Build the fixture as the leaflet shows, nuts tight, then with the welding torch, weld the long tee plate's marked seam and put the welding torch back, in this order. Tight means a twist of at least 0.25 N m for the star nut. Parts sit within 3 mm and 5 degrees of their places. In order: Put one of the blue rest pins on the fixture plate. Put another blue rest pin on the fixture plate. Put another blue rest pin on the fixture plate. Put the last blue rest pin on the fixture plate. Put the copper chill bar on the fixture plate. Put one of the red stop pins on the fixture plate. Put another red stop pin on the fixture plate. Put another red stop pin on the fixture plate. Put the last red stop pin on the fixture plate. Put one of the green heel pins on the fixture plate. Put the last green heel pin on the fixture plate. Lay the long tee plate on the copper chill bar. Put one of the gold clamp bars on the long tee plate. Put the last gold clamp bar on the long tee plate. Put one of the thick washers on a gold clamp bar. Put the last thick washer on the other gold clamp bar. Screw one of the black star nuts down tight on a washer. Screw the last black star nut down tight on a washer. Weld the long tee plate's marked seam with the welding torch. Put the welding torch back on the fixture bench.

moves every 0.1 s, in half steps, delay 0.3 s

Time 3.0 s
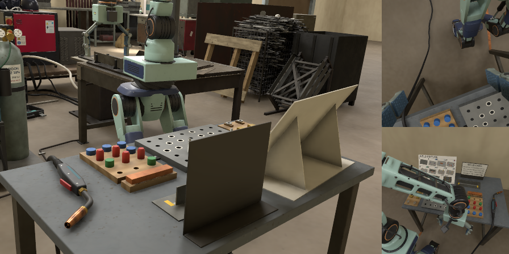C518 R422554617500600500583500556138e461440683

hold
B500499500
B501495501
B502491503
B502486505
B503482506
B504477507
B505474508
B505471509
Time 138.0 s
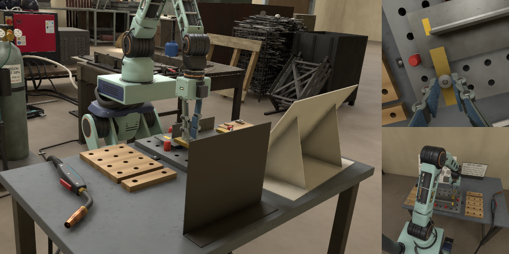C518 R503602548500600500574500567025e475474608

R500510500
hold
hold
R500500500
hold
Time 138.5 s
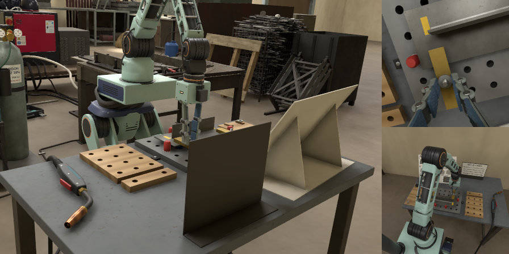C518 R503605548500600499574500567025e476475607

hold
hold
R500500500500500500511
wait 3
R500494500
R502478501
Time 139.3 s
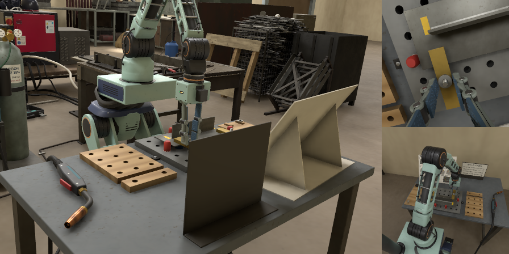C518 R503605548500600500574500567036e476475607

R504456507
R512432522
R522428544500500500503
R538450570
R547476587
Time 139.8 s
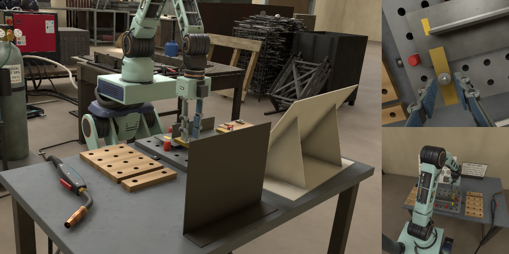C518 R505595550500600499574500567036e474471613

R550492594
R550498594
R550500594
R551500594
R552500599
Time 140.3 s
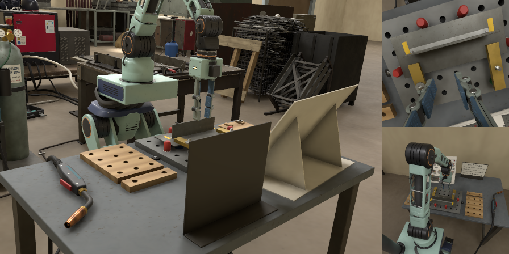C518 R517588573500600499574501567039e472464627

R549500596
R550500594
R553500597
R551500594
R551500596
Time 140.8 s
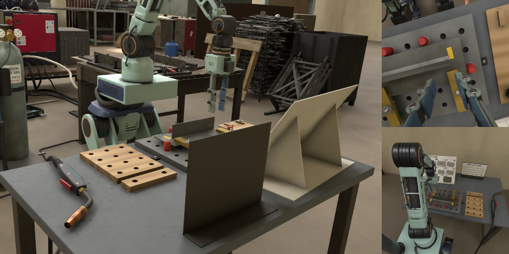C518 R529588597500600499574501567039e474462637

R551500594
R551500594
R551502594
R550508594
R549524589
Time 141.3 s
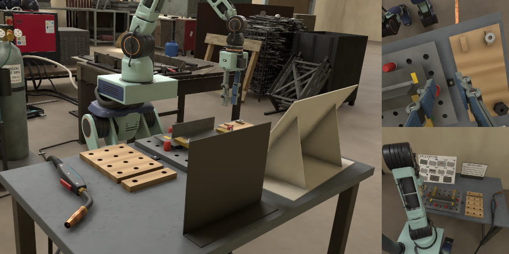C518 R544588625500600499574501567039e478462644

R544546578
R531572559
R518580537
R508568517
R503544505
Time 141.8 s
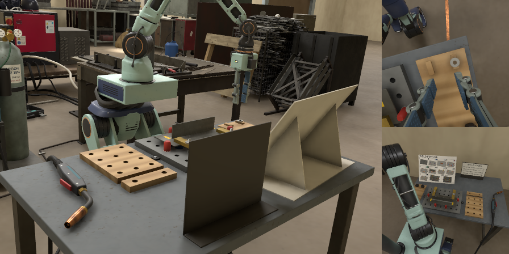C518 R555595646500600499574501567039e491468649

R500520500
hold
hold
hold
R501512498
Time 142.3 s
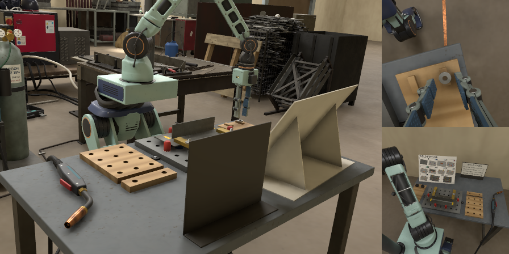C518 R557608650500600500574500567039e498472649

R501526498
R501528498
R500520500
hold
hold
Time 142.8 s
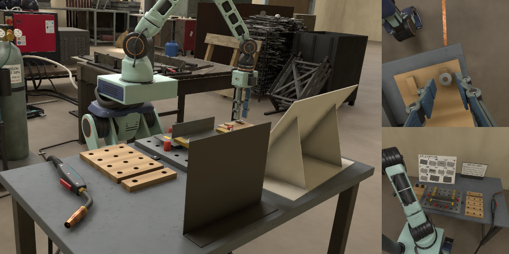C518 R557612649500600500574500567039e501474649

R500500500502500501461
hold
R500500500500500500500
hold
hold
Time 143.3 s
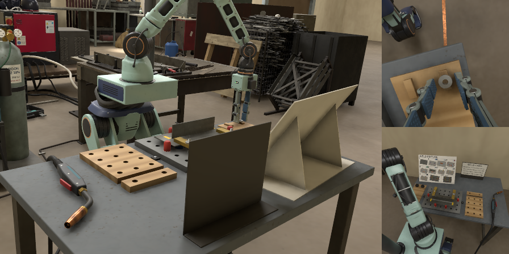C518 R557614649500600500574500567033e502475648

hold
R500496500
R500482500
R501462498
R498436487
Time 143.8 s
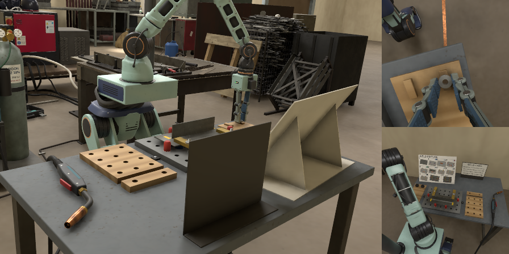C518 R557613649500600500574500567025e501475648

R492420471
R485424445
R480444425
R478468410
R475486401
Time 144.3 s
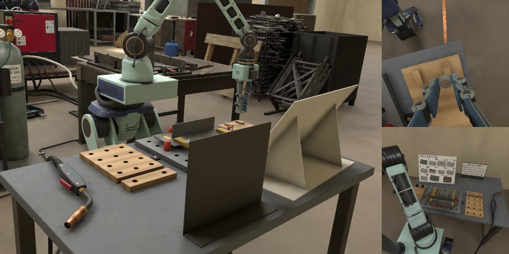C518 R556598645501600500574499567025e490467647

R475498399
R475500399
R474502398
R474500398
R474500397
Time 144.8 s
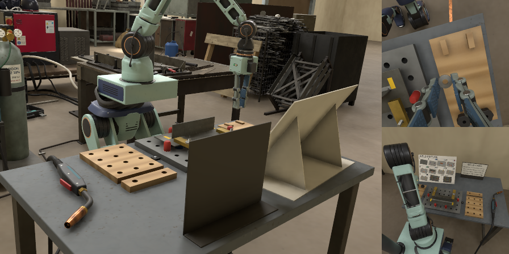C518 R550592620500600501574499567025e485466638

R475502399
R476510403
R477518414
R486528448
R495534480
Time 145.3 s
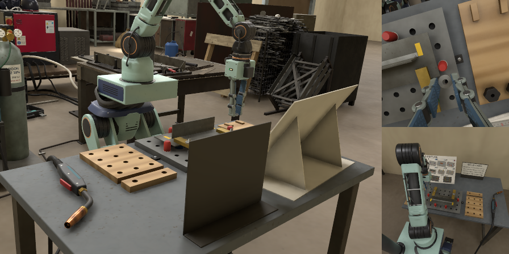C518 R543593592500600501574500567025e485469627

R499524496
R500508500
hold
hold
hold
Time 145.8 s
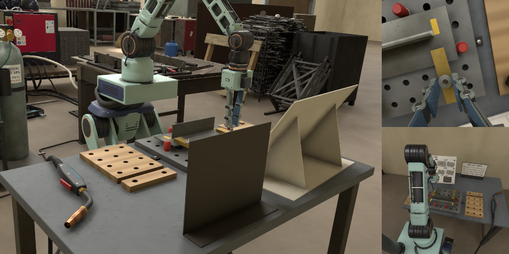C518 R540599582500600500574500567025e487472622

R500504500
R500510500
R500512500
R500512500
R500510500
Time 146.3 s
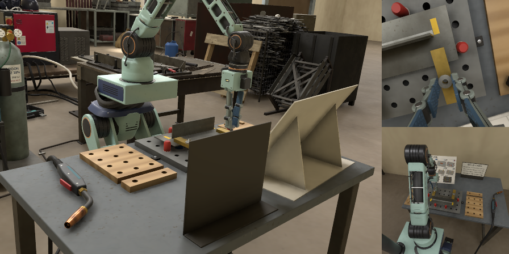C518 R540600582500600500574500567025e487472622

R500510500
R500510500
R500512500
R500512500
R500508500
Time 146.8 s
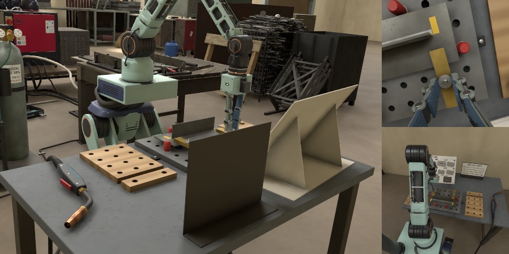C518 R540603582500600500574500567025e489473621

R500504500
hold
hold
R500500500
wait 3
R500500500500500500511
hold
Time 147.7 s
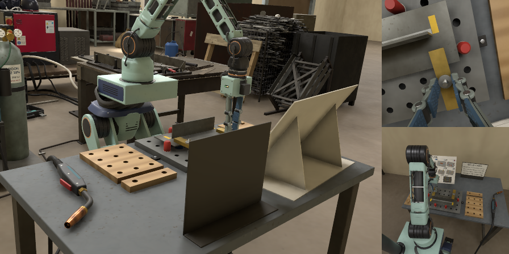C518 R540605582500600500574500567025e489474621

hold
hold
R500494500500494500500
R502478501500476500500
R510464503500454500518
R528460510500432500500
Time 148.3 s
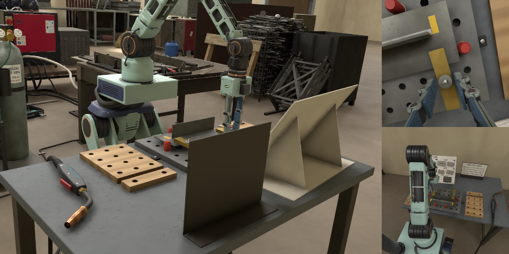C518 R540605582500600500574500568036e489474621

R551466519500418500500
R574482526500412500500
R585496529500410500500
R591502531500410500500
R593502531500410500500
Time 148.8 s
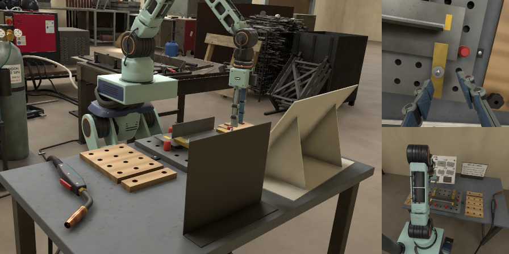C518 R549596585500600500525500597054e488474620

R589504530501412498500
R581512528499416498500
R564530523499432498500
R549546518501452498500
R525548507501478498500
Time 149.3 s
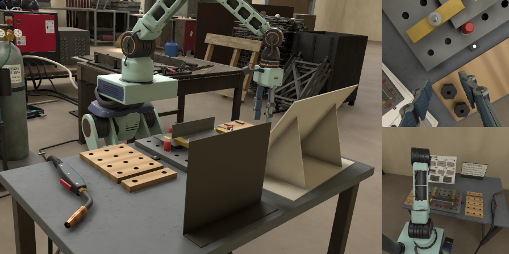C518 R573596594500600500445500583054e500485615

R510538503
R502518501
hold
hold
R498510499
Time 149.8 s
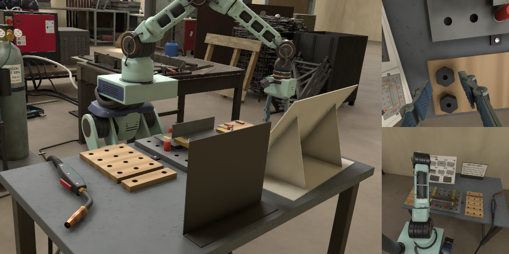C518 R582607597500600500423500563054e506493612

R498522499
R498530499
R500528500
R500520500
R500514500500500500460
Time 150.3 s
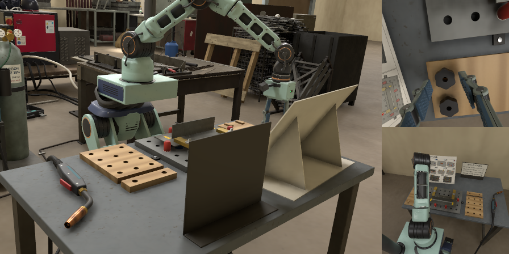C518 R581610597501600500423500563054e507495612

R500508500500500500460
R500502500500500500460
R500500500500500500460
R500500500500500500490
R500500500500500500490
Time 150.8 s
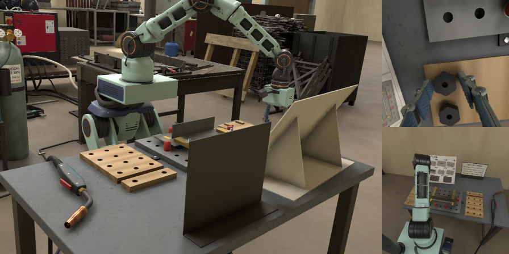C518 R581614597500600500423500563041e508496611

R500496500500498500490
R500480500500486500500
R498460499500470500500
R490438497500448500500
R478424491500428500500
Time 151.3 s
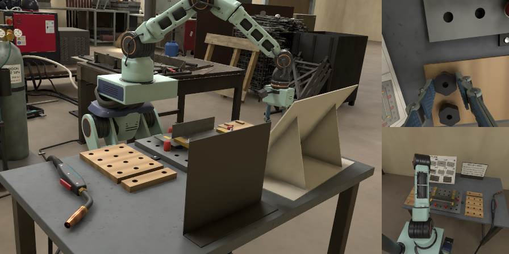C518 R581614597500600500422500562040e508496611

R460426486500416500500
R445442482499414502500
R428462475499412502500
R413476470501412502500
R405490468502416501500
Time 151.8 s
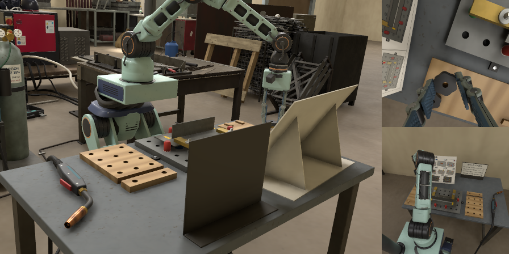C518 R575596595501600499400501506040e495485608

R403498467502420501500
R403506467499418502500
R413512470499426502500
R441524481499452502500
R474532490
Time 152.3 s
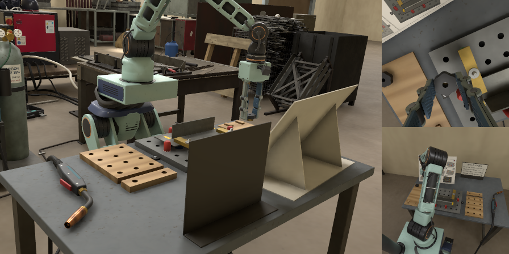C518 R548592585501600500431500427040e473477602

R496524499
hold
R500498500500500500500
hold
hold
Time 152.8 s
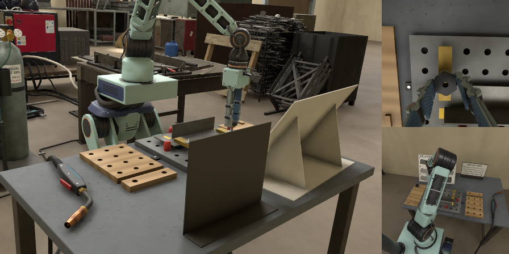C518 R540598583500600500448500415040e469478599

hold
R501506498
R501510496
R501512496
R500510500
R500508500
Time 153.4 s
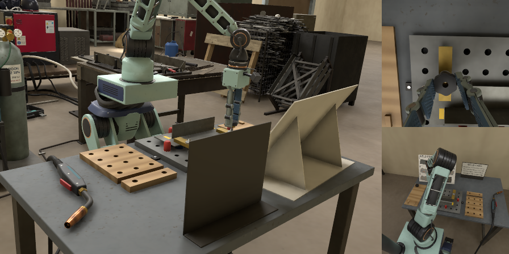C518 R540598582500600500448500415040e469479599

R500506500
hold
hold
R501498498500524500500
R501498498500550500500
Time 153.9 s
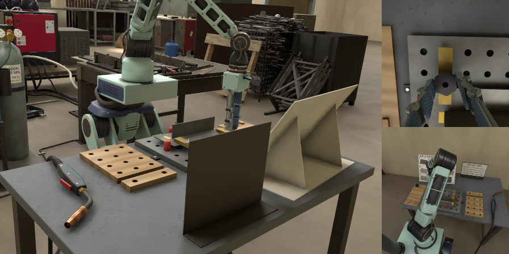C518 R540600582500600500448500415040e470479598

R501500498500578500500
R501500498500600500500
R501500498500610500500
R501500498500612500500
R501500498500610500500
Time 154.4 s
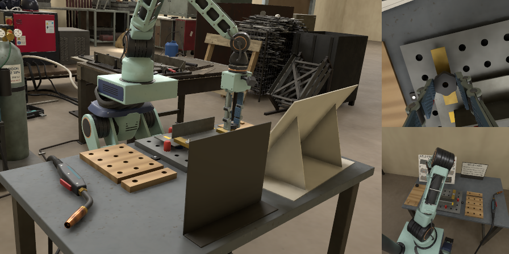C518 R540600582500600500417500445040e473477602

R501500498500610500500
R501500498500612500500
R501500498499610502500
R501500498499610502500
R501500498500610500500
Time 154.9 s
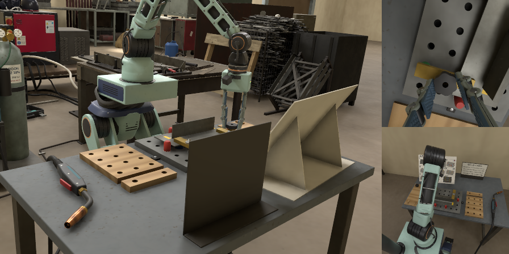C518 R540601582501600501410500544040e478474610

R501500498500612500500
R501500498500612500500
R501500498500610500500
R501500498500610500500
R501500498500610500500
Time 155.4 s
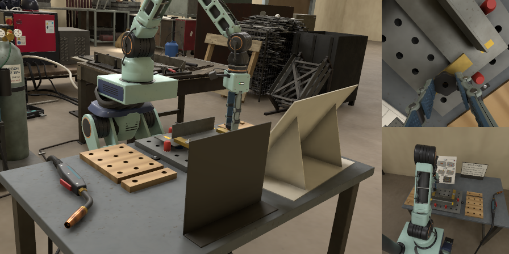C518 R540601582501600500503500600040e483472617

R501500498502612501500
R501500498502610501500
R501500498500612500500
R501500498500610500500
R501500498500610500500
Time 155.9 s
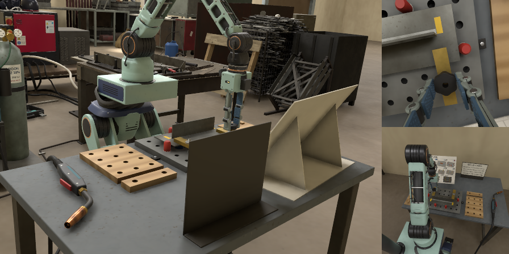C518 R540601582500600500583500556040e489472623

R500500500500610500500
R502500501500610500500
R502500501499612502500
R502500499500612500500
R501500498500610500500
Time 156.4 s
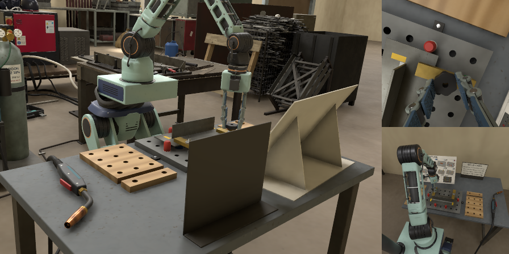C518 R540601582501600500590499457040e494473630

R501500498502608501500
R502500501502612501500
R502500501502610501500
R502500501502610501500
R502500501502606501500
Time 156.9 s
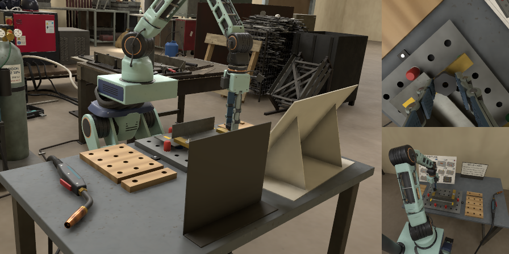C518 R540601582501600500509500400040e499475637

R502500501502590501500
R502500501500560500510e521514521
R502500501500512500509
R502498501500464500500
R496500499500428500500
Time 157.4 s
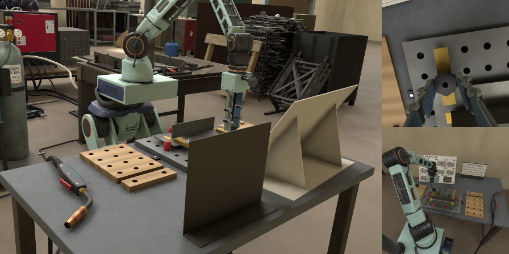C518 R540601582500600500426500433040e505479644

R498500499500404500500
R500500500500394500500
R500500500500394500500
R498500499500394500500
R500500500500394500500
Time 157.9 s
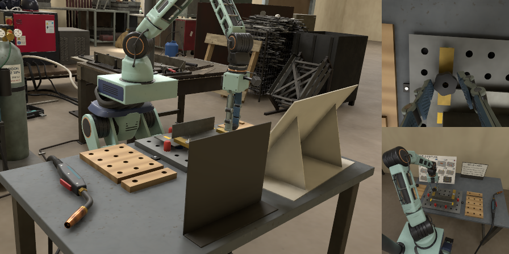C518 R541601582500600500480500402049e502476639

R500500500500394500500
R500500500500392500500
R500500500501394498500
R500500500501394498500
R500500500500394500500
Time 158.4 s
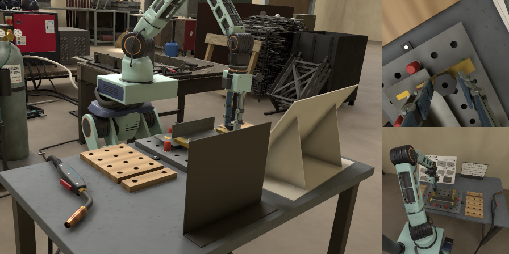C518 R540601582500600500572500431049e496474632

R500500500500392500500
R500500500500394500500
R500500500500394500500
R500500500500392500500
R500498500500394500500
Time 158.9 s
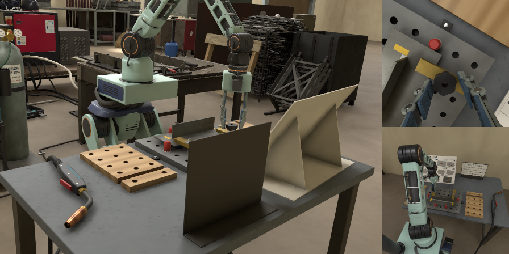C518 R541601582500600500599500514049e491473625

R500498500500392500500
R500500500500394500500
R500502500500394500500
R498500499500396500500
R498500501500394500500
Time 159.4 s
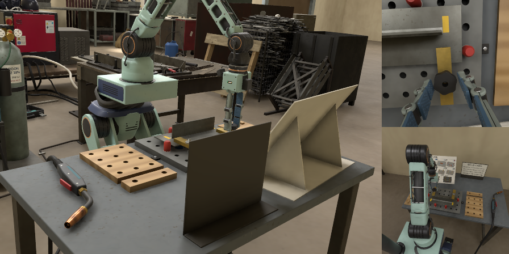C518 R541601582500600500541500591049e486472619

R500500500500392500500
R502500501500394500500
R500500500500396500500
R498502499500396500500
R500502500500394500500
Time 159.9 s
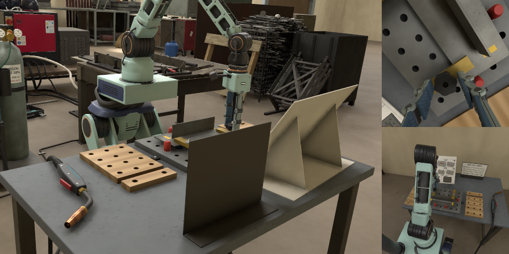C518 R541601582500600500436500577049e481473613

R500500500500394500500
R500500500500392500500
R500500500500394500500
R500500500500394500500
R500500500500396500500
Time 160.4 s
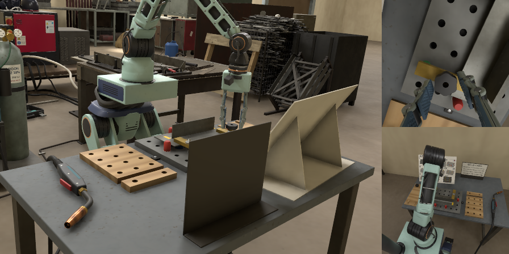C518 R540601582500600500400500498049e475476605

R501500498500398500500
R500500500502416501500
R500500500502440501500
R500500500500468500500e488510484
hold
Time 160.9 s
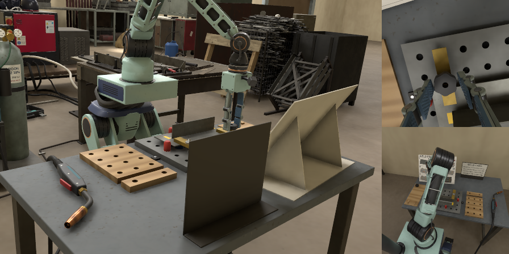C518 R540601582500600500445500416049e470479598

hold
hold
R500500500500522500460
R500500500500548500460
R500500500500576500460
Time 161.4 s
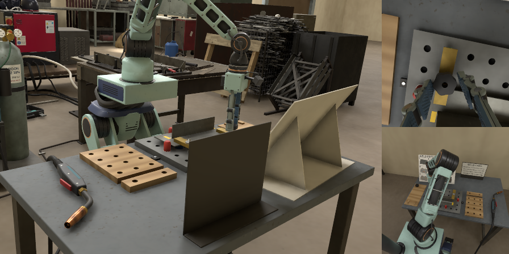C518 R540601582500600500464500407049e469481596

R501500498500596500490
R500500500500606500490
R500500500500608500490
R500500500500608500500
R500500500500606500500
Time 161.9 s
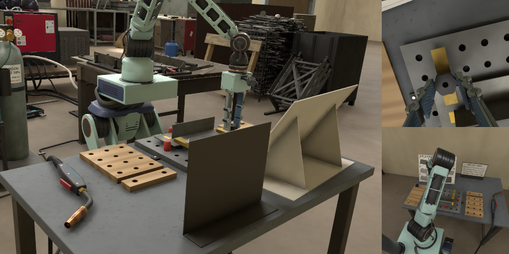C518 R540601582500600500411500454040e473477602

R500500500500606500500
R500500500500608500500
R500500500500606500500
R500500500500608500500
R500500500500608500500
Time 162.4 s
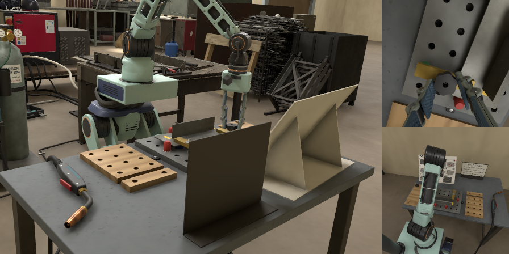C518 R540601582500600500409500542040e478474609

R502500499500608500500
R502500499500608500500
R502500499500606500500
R502500499500606500500
R502500499500606500500
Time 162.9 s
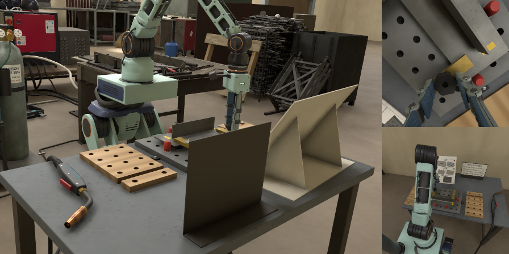C518 R540601582500600500498500600040e483473616

R502500499500606500500
R502500499500606500500
R502500499500606500500
R501500498500606500500
R501500498500606500500
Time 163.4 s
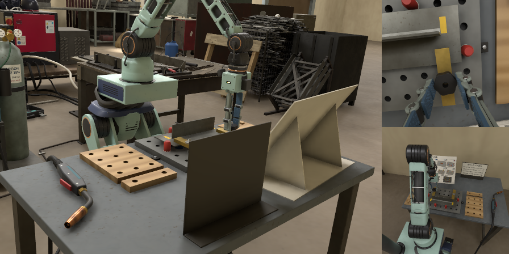C518 R540601582500600500577500564040e488472623

R501502498500606500500
R501502498500608500500
R501502498500606500500
R501502498500608500500
R501502498500606500500
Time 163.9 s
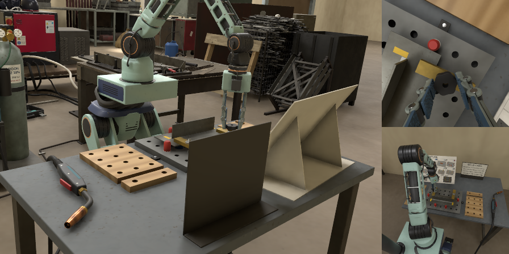C518 R540601582500600500595500469040e493473629

R501502498500608500500
R501502498500608500500
R500502500500606500500
R500502500502606501500
R500502500502604501500
